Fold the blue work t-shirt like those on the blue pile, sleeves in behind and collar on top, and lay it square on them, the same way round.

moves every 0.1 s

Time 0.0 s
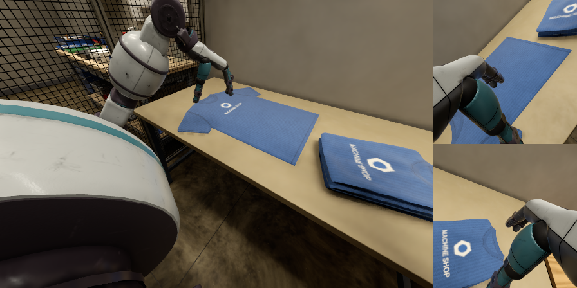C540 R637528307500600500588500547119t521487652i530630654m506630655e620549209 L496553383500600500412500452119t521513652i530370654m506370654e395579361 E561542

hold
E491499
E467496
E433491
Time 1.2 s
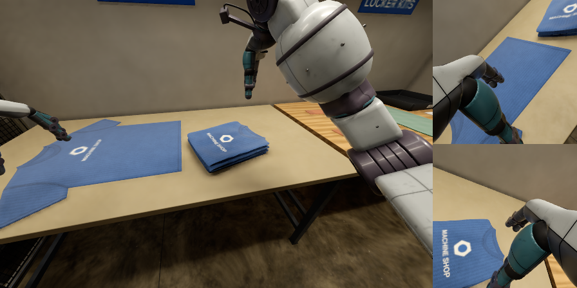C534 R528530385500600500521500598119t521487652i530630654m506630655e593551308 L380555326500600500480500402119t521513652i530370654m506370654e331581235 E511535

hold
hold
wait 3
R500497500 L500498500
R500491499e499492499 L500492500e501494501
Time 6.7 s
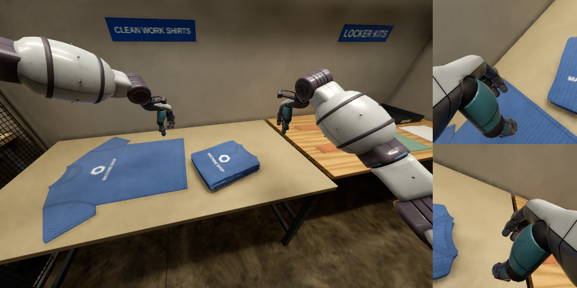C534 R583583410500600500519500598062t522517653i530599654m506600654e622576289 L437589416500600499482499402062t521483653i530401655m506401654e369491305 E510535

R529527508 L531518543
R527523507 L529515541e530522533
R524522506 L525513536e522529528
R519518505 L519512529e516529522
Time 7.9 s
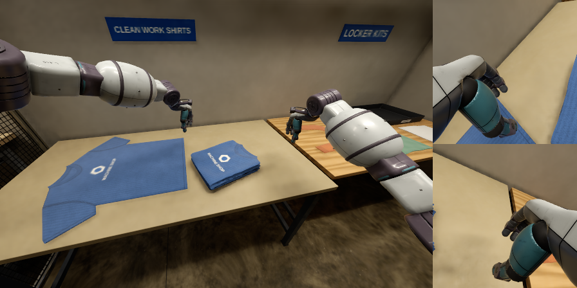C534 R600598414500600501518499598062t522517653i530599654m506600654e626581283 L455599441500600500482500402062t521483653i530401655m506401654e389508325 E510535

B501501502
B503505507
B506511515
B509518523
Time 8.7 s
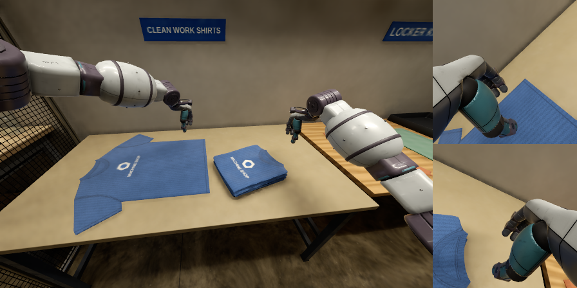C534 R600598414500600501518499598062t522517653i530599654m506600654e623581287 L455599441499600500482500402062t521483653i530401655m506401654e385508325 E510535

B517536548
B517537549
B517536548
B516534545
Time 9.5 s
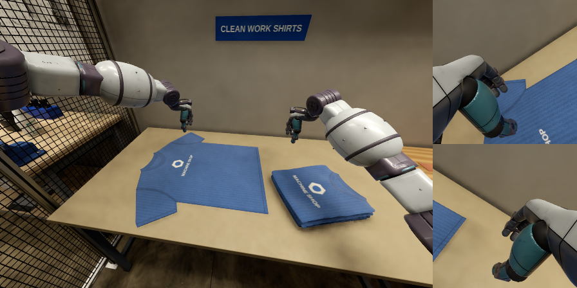C534 R600598414500600500518500598062t522517653i530599654m506600654e627581283 L455599441500600500482500402062t521483653i530401655m506401654e389508325 E510535

B504509512
hold
hold
hold
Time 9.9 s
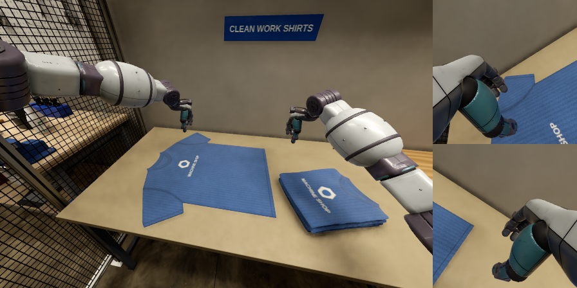C534 R600598414500600501518499598062t522517653i530599654m506600654e626581284 L455599441500600500482500402062t521483653i530401655m506401654e389508325 E510535

hold
hold
hold
hold
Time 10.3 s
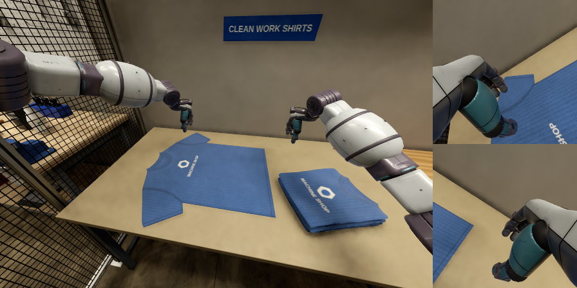C534 R600598414500600501518499598062t522517653i530599654m506600654e626581283 L455599441500600500482500402062t521483653i530401655m506401654e389508325 E510535

hold
hold
hold
hold
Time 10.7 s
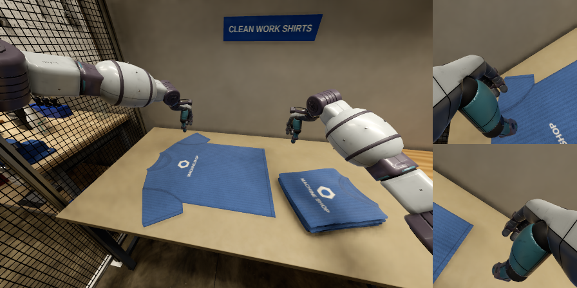C534 R600598414500600501518499598062t522517653i530599654m506600654e626581284 L455599441500600500482500402062t521483653i530401655m506401654e388508325 E510535

E500509
E500523
E500532
E500526
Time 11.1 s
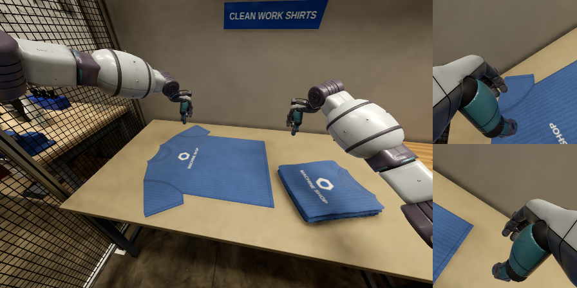C538 R600597415500600501518499598062t522517653i530599654m506600654e626579284 L455597442500600500482500402062t521483653i530401655m506401654e389506326 E510539

hold
hold
hold
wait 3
R498501501 L498501501
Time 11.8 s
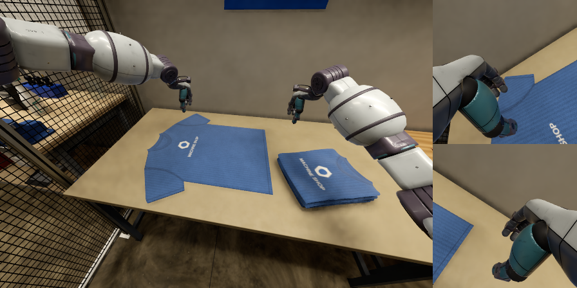C541 R600596416500600501518499598062t522517653i530599654m506600654e626578285 L455596443500600500482500402062t521483653i530401655m506401654e389505327 E510542

R494503502 L495503502
R489506504 L489506504
R485509507 L485509507
R479513509 L480513509
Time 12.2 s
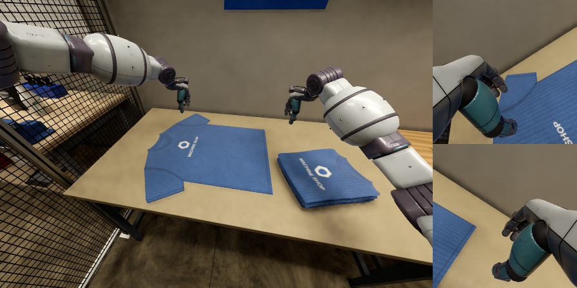C541 R597598417500600501518499598062t522517653i530599654m506600654e624579287 L452598444500600500483500402062t521483653i530401655m506401654e387507327 E510542

R476517510 L477517510
R475520510 L475520510
R475521510 L476521510
R477522510 L477523510
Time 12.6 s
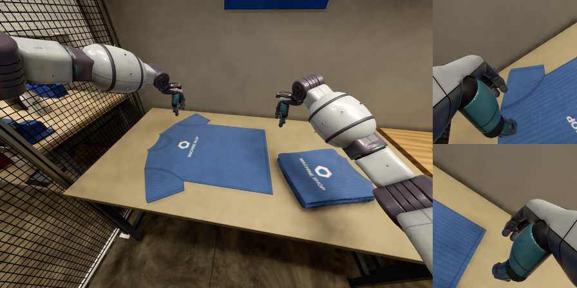C541 R586606422500600500518500598062t522517653i530599654m506600654e617583291 L441606448500600500482499402062t521483653i530401655m506401654e386513327 E510542

R478523509500500500500 L479523509
R481524508 L481524508
R482525507e488507505 L483525507
R485526506e490507503 L485525506
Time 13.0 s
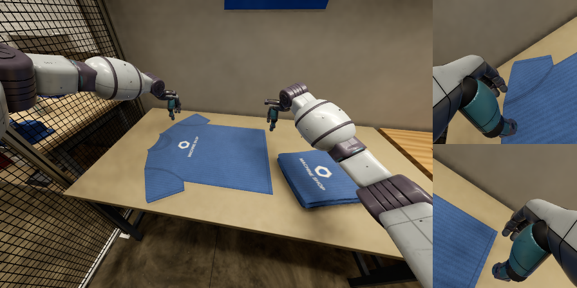C541 R578616425500600500518500598062t522517653i530599654m506600654e611587293 L433616452500600500482499402062t521483653i530401655m506401654e385521328 E510542

R486525505500500500500 L487526506
R489527504 L489527505
R490527504 L491527504
R492528503 L493527503
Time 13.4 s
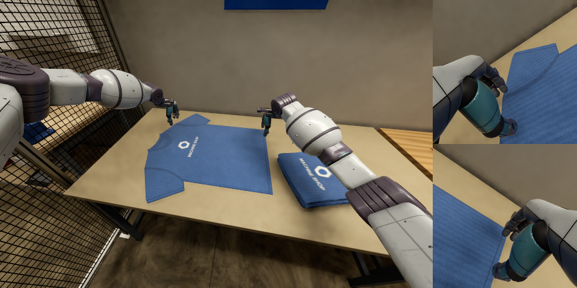C541 R572627427500600500518500598062t522517653i530599654m506600654e606591294 L428628454500600500482500402062t521483653i530401655m506401654e386529330 E510542

R494527502 L494527502
R496524502 L495524502
R497520501 L497519501
R498513501 L498513501
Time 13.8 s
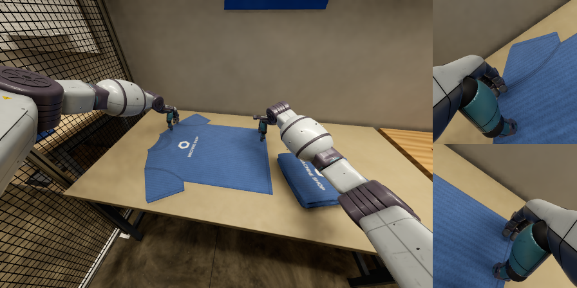C541 R570638428500600500518500598062t522517653i530599654m506600654e603595294 L426638455500600500482500402062t521483653i530401655m506401654e388535331 E510542

R499508500 L499508500
hold
L500501500
hold
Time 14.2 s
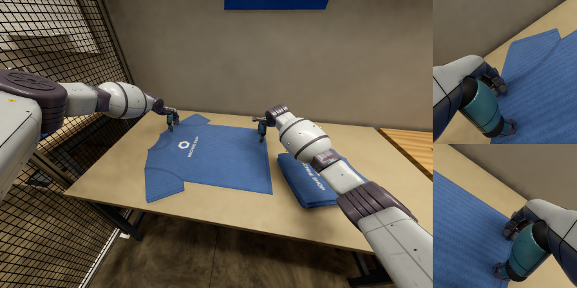C541 R570640428500600500518500598062t522517653i530599654m506600654e603595294 L426640455500600500482500402062t521483653i530401655m506401654e388536331 E510542

hold
hold
R500502500 L500501500
R500503500 L500502500
R500504500 L500504500
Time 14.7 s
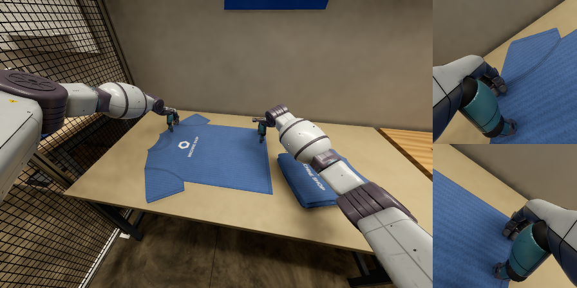C541 R570640428500600500518500598062t522517653i530599654m506600654e603596294 L426640455500600500482500402062t521483653i530401655m506401654e389537332 E510542

R500503500 L500504500
R500504500 L500504500
R500503500 L500503500
R500504500 L500503500
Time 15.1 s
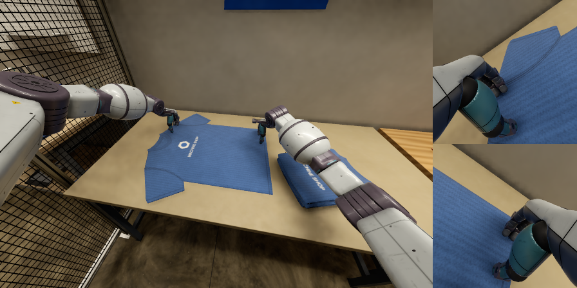C541 R570642428500600500518500598062t522517653i530599654m506600654e602596293 L426642455500600500482500402062t521483653i530401655m506401654e389538332 E510542

R500503500 L500503500
R500504500 L500503500
R500504500 L500503500
L500504500
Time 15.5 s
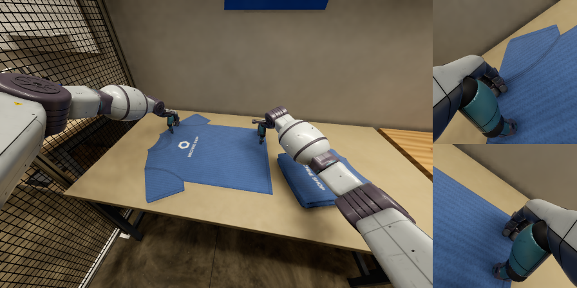C541 R570642428500600500518500598062t522517653i530599654m506599654e602597294 L426643455500600500482500402062t521483653i530401655m506401654e389538332 E510542

L501504501
R500504500 L501504501
Rm500500501 L500505500
Rt499500500
hold
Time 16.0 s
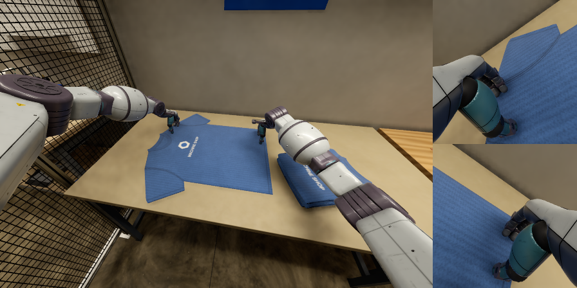C541 R570642429500600500518500598062t521517653i530599654m506600655e602597294 L426644455500600500482500402062t521483653i530401654m506401654e390539332 E510542

hold
Rt500501500i500499500m500499500 Lt500499500i500501500m500501500
Rt500505500i500496500m500495500 Lt500495500i500504500m500504500
R501505500i500495500 Li500505500m500505500
Rt500505500i500495500m500495500 L500505500t500495500i500505500m500505500
Rt500504500i500495500m500495500 Lt500495500i500505500m500505500
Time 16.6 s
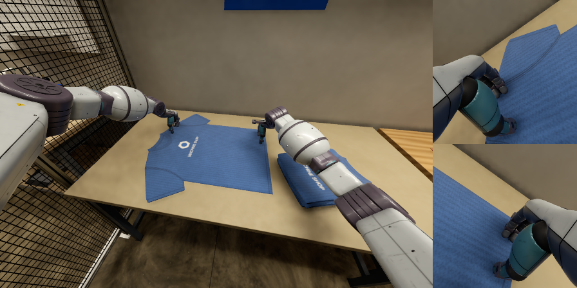C541 R570642429500600500518500598055t521520653i530595655m506595654e602597294 L426644455500600500482500402055t521480653i530405655m506405654e390539333 E510542

Rt500504500i500495500m500495500 Li500505500m500505500
Rt500504500i500495500m500495500 Lt500496500i500505500m500505500
Rt500505500i500495500m500495500 Lt500496500i500505500m500505500
Rt500505500i500495500m500496500 Lt500495500i500505500m500504500
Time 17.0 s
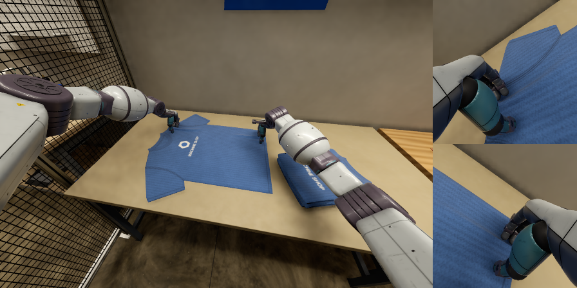C541 R570642429500600500518500598046t521522653i530589655m506589654e602597294 L426644455500600500482500402046t521478653i529411654m506411654e390539333 E510542

Rt500505500i500495500m500496500 Li500505500m500504500
Rt500505500i500495500m500496500 Lt500495500i500505500m500504500
R500504501t500506500i500495500m500496500 Lt501495500i500505500m500504500
Rt500506500i500495500m500496501 Lt501494500i500505500m500504500
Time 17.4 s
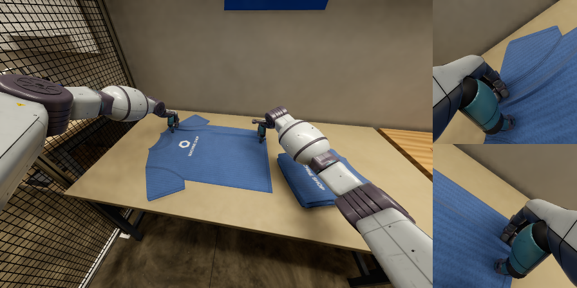C541 R570642429500600500518500598037t521526654i530583655m506583654e602597294 L426644455500600500482500402037t521474653i529416655m506416654e390539333 E510542

R500505501t500506500i500495500m500496501 Lt500494500i500505500m500504500
Rt500506500i500495500m500495500 Lt500494500i500505500m500504500
Rt500507500i500494500m500495500 Lt500494500i500505500m500504500
Rt500507500i500494500m500495500 Lt500494500i500505500m500504500
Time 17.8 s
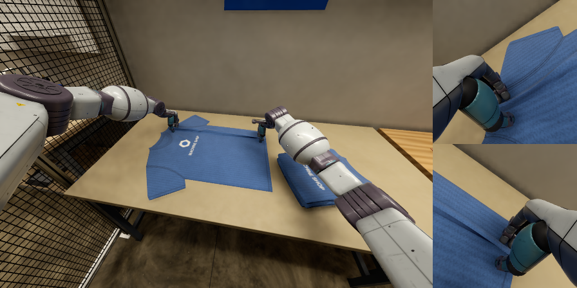C541 R570642429500600500518500598025t521532654i530577655m506578654e602597294 L426644455500600500482500402026t521469654i529422655m506421654e390539333 E510542

Rt500507500i500494500m500495500 Lt500493500i500505500m500504500
Rt500507500i500494500m500495500 Lt500493499i500505500m500504500
Rt500508499i500494500m500495500 Lt500493499i500506500m500504500
Rt500508499i500493499m500495500 Lt500494500i500506500m500504501
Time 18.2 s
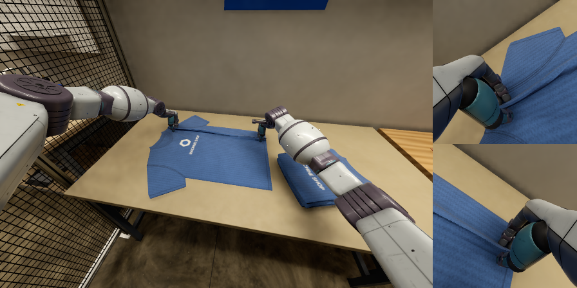C541 R570642429500600500518500598012t521539654i530570655m506571655e602597294 L426644455500600500482500402014t521462653i529428655m506426654e390539333 E510542

Rt501508499i500493499m500495500 Lt500495500i500506500m500504500
R500504500i500493500m500495500 Lt500495500i500506500m500505500
Rt500501500i500494499m500495500 Lt500494500i500507500m500506500
R500505500i500497499m500495500 Lt500494500i500507499
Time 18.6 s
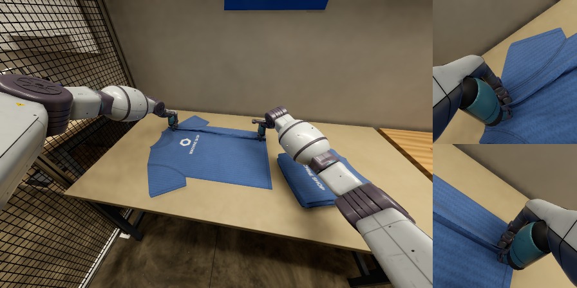C541 R570642429500600500518500598003t521542654i530566656m506566655e602597294 L426643455500600500482500402005t521458654i529434656m506432655e390539332 E510542

Rt500503499i500497499m500497499 Lt500497499m500506499
Rt501508498i500495498m500499499 Li500504499m500506499
Rt501511497i499492497m500499498 Lt500493498i500505498m500501499
Rt501512497i499491497m500498498 Lt501488498i500507498m500501499
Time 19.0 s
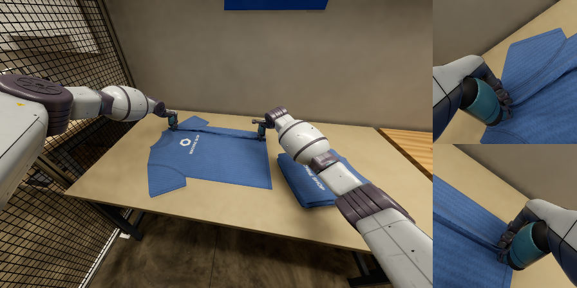C541 R570642428500600500518500598002t521543654i530565655m506565654e602597294 L426644455500600500482500402002t521459654i530437655m506436655e390539333 E510542

Lt501485496i500508497m500501498
R501505501
hold
Lm500503499
Rt501513497i500491497m500497499 Lt501486496i499510496m500504499
R501504501t502522493i499485494m501494498 L500505500t502476492i498516493m500507497
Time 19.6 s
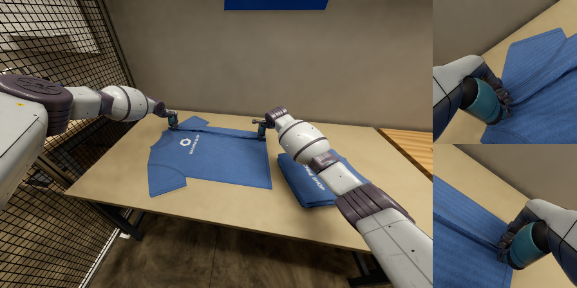C541 R570642429500600500518500598001t521543654i530565655m506564654e602597294 L426644455500600500482500402001t521456654i530436655m506435655e390539333 E510542

R501502501t504532487i499478490m501491496 L500503500t504466487i498523490m501510495
R501497501t504535486i499475489m501489495 L499498501500501499500t504464485i498525489m501511495
R501492501 L499493501m501510495
R501486501t505534486 L498486500t504464485i498526488m501510495
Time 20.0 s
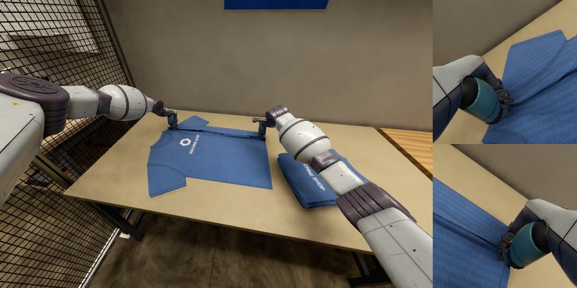C541 R570640428500600500518500598000t521545654i529565655m506563654e603596293 L426642455501600500482500402000t521456654i531436655m506437654e389538331 E510542

R500480500t505535485i500474488 L499479500
R501476500501501500500 L498475500501500500500
R500475500502501500500 L499475500502500500500
R501475500504500499500t504535485m501490495 L498475500503500500500
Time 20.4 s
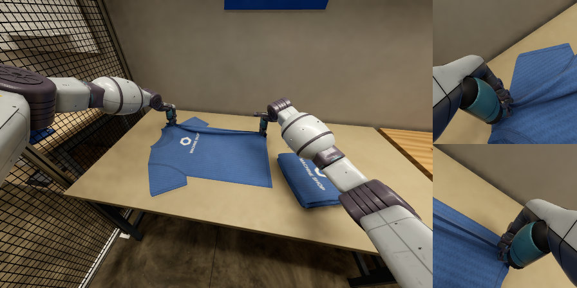C541 R570630429500600502519498598000t521545654i529565655m506562654e604594294 L425632455501600502482502402000t522455654i532436655m506437654e386533330 E510542

R500475500504500499500 L499474500504500499500
R500475500504500499500 L499474500504500499500
R499475501504500499500e507493500 L498474500505500499500
R500475501504500499500e508492500 L498475500505500499500
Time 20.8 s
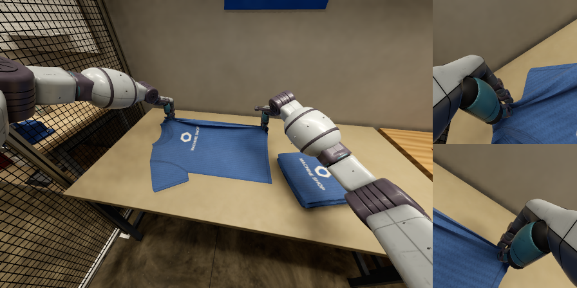C541 R570619429502600509519491598000t521545654i529565655m507563654e607591294 L425620455502600509482509402000t522455654i532436655m506437654e382525327 E510542

R500475501504500499500 L499475500504500499500
R500475501505499499500 L499474501504500499500
R499475501505500499500 L499474501504500500500
R499475500504500500500 L499474501504500500500t504464485
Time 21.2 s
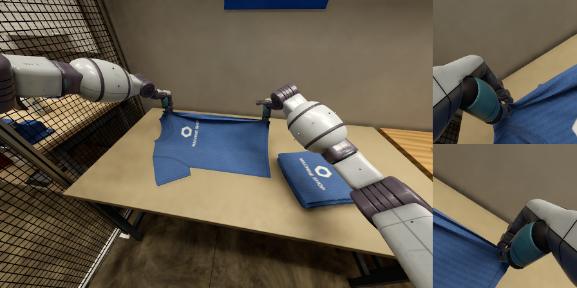C541 R570608430503599516518484597000t521545654i529565655m507563654e609589294 L425609456503599515482516403000t521455654i532436656m506437654e378519324 E510542

R499475501504500500500 L499475501504500499500
R499477501504500499500 L499477501504500499500
R499479501504500499500 L498478501504500499500
R499482501503500499500 L499481501503500499500
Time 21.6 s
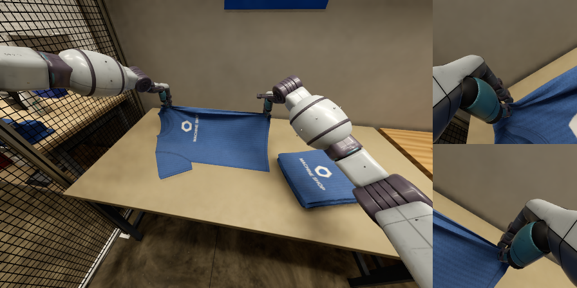C541 R570599430504598521518478596000t521545654i529565655m507563654e610587294 L424600457504598521482522404000t521454654i532435656m506437654e375515321 E510542

R499485500503500500500e504493501 L500485501503500500500m500510495
R499489500502500500500 L500489501
R501494500 L500494500501500500500
L500497500
